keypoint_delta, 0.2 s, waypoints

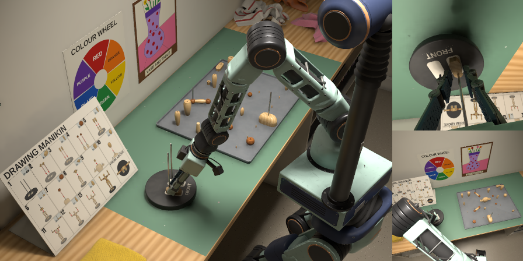R -66 1282 1211, -44 89 8, -18 -1 -98, 27. Base. Camera 1339, 0 65 76, 100 0 0

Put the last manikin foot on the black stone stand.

R521477503500500500500500500
